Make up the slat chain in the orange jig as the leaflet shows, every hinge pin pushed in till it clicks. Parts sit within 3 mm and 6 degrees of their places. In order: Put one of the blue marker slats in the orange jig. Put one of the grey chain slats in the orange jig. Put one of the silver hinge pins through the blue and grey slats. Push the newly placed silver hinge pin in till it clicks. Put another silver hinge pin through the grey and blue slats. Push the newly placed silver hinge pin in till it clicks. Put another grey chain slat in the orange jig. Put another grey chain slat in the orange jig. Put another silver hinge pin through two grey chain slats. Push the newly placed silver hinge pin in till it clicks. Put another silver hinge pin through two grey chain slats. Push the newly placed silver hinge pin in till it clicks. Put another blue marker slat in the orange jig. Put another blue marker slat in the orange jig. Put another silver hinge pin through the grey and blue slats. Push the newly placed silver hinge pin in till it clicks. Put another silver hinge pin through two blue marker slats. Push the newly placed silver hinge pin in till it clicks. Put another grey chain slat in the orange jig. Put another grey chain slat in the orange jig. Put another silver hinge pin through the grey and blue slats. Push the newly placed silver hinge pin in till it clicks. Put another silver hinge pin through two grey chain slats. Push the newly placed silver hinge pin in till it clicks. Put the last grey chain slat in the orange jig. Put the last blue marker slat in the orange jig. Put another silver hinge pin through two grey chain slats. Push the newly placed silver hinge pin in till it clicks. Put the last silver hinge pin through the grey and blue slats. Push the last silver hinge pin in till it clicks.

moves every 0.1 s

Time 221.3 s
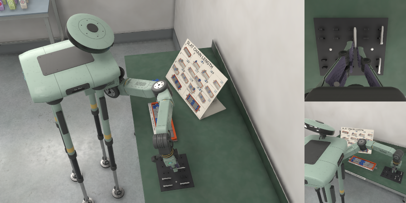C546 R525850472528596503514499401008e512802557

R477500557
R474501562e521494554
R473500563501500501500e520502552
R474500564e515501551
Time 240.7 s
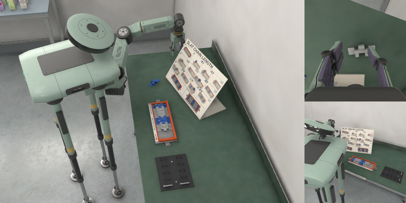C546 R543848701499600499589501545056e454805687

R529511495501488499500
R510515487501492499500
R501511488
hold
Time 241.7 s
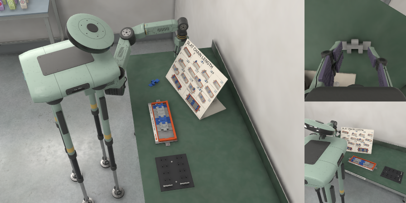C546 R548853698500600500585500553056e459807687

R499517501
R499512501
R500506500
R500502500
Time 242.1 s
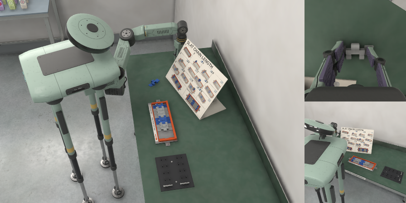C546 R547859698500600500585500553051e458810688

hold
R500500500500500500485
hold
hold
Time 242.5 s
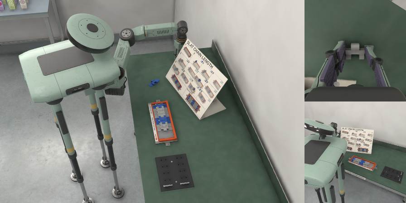C546 R548859698500600500585500553043e459810688

hold
hold
R500500500500500500491
hold
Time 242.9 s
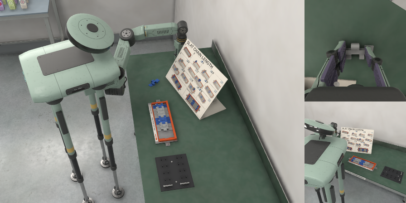C546 R548859698500600500585500553042e459810688

hold
R500486500
R500473501
R501473507500504500500
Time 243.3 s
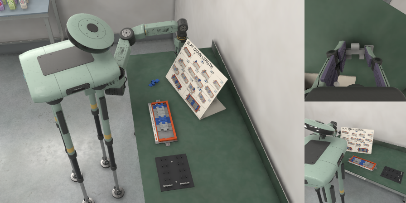C546 R547853698500600500585500553042e459807687

R500480512501508500500
R485488508500516500500
R467494500500523500500
R451498489500528500500
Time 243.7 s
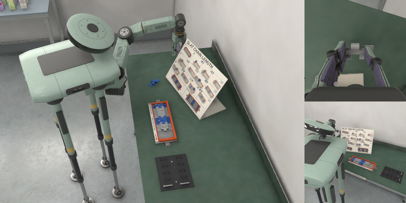C546 R541847701500600500594499534042e454805687

R444500478500530501500
R441500472499531501500
R443500469499531501500
R447500463499532501500
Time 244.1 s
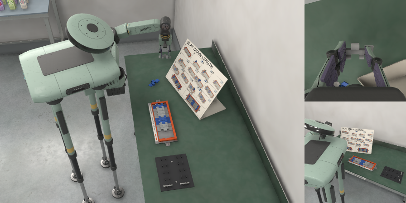C546 R517847690501600501599499489042e429808688

R454500455499532501500e456497489
R463501447499532501500e466492488
R472501442499532501500
R481501439499532501500
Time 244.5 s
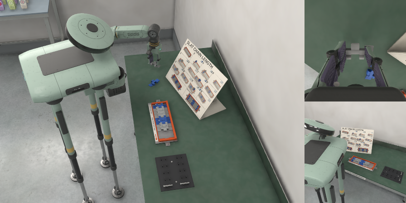C546 R501847669501600501584500445042e414808684

R487501437499532502500
R493500435499532501500e521499506
R497500434499532501500e532495507
R501500435499531501500e543492507
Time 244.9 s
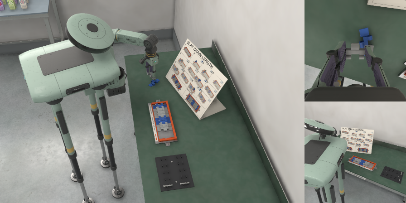C546 R497847642501600502550501413042e422808687

R505500435498532501500e554489505
R507500436498531501500e567492502
R509500434499532500500
R511501435499531500500
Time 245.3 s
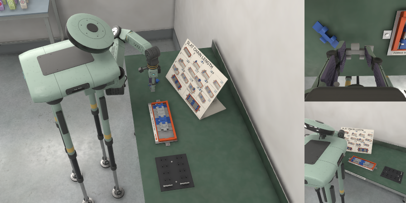C546 R500847615500600501505501400042e449803687

R512500435499532500500
R513500437499531500500e572483469
R514500436498531500500e569484461
R513500436498531500500e564487456
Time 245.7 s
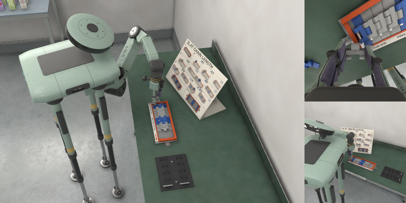C546 R505847588500600501460501409042e480795674

R512499438499530500500e566498452
R512499438499530500500e572517447
R513500438499530500500e568525442
R513501437499531500500e560527436
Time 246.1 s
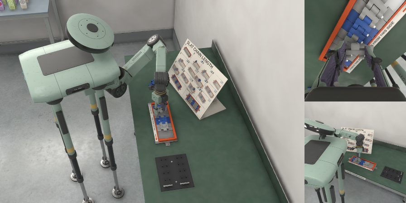C546 R510847562499600501424500435042e509799651

R513501436499531499500e546519433
R512501438499530499500
R511501444499527499500
R508502457499521499500
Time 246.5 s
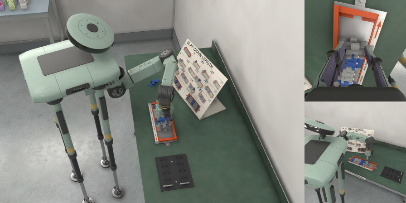C546 R515847537500600501404500473042e524805625

R506505472499514500500
R503510486499507500500
R501517495
R500517499
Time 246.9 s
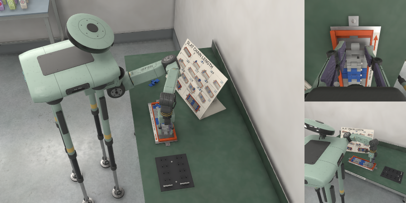C546 R517852529500600500401500486042e526808618

R500513500
R500507500
hold
hold
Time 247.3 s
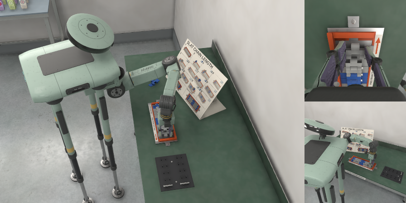C546 R517855529500600500401500486042e527810618

hold
R502500500
R504500500
R504502501
R501504502
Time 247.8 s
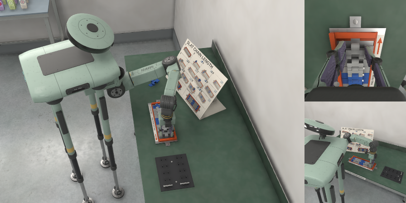C546 R518856530500600500401500486042e527810618

R500504503
R500502504
R499501505
R499500506
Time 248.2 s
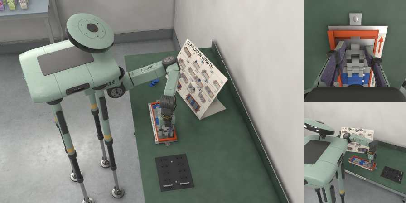C546 R518857531500600500401500486042e527811620

R499500506
R500501505
R500501504
hold
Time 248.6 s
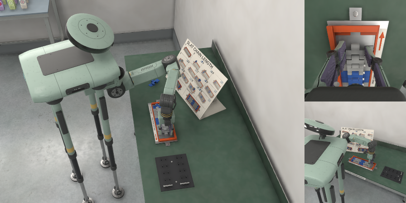C546 R517857533500600500401500486042e527811622

hold
hold
R500501500500500500510
R500501500500500500508
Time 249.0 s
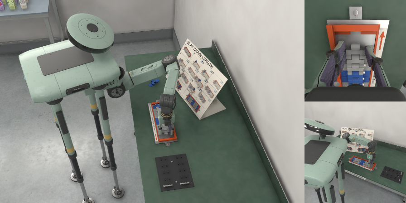C546 R517857533500600500401500486047e526811622

R500500500
hold
R500496500
R500485500
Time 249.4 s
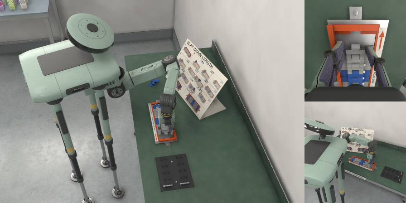C546 R517856533500600500401500486050e526811622

R500476501500498500500
R499478506500493500500
R498486513500486500506
R496493524499476500500e487486527
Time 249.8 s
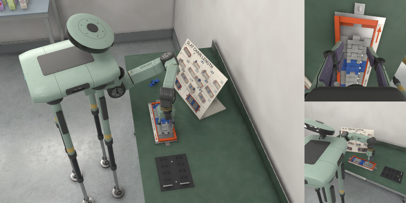C546 R517848537500600499404500471053e524806624

R495497533499466499500
R494499541499459499500
R493500543499456499500
R493500544499454499500e476500544
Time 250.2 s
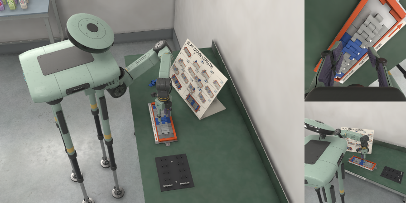C546 R514847555503600498438501422056e514800643

R493500543499455499500e475504541
R494500544499455499500e466496541
R494500544500455499500e460489539
R493500543501455499500e467501536
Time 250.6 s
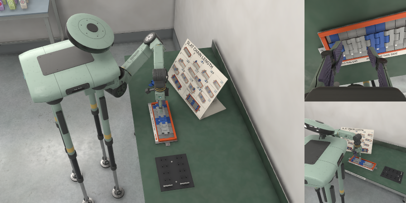C546 R512847571506600499492500400056e501799661

R494500544501454499500e465503532
R494500544501455499500
R493499544501455499500
R493500544501454499500
